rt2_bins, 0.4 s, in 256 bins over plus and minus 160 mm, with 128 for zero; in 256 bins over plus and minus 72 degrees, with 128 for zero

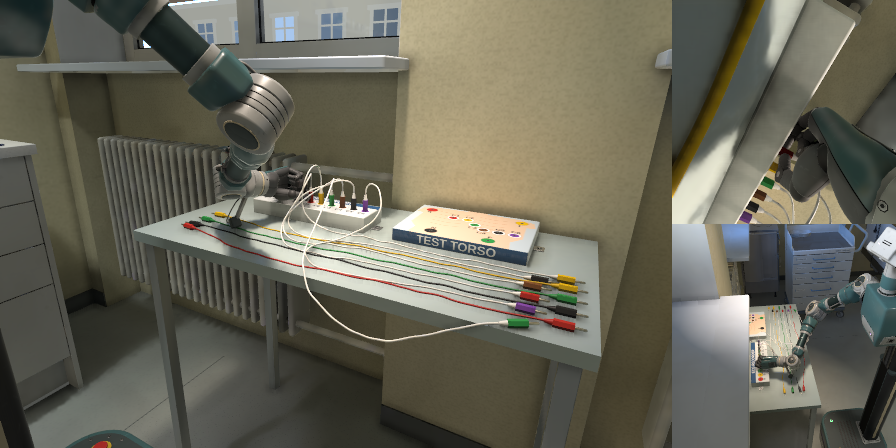R 594 -213 55, 49 -84 -24, 86 51 -1, 0, tips 15 37 106, 18 60 110, 6 45 63, -10 43 56, -22 41 51. Base. Camera -287 -779 338, 82 47 -32, 49 -87 1

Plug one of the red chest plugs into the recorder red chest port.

0 130 129 132 128 127 128 236 128 123 128 127 133 128 128 128 130 128 127 130 128 128 128 128 128 128
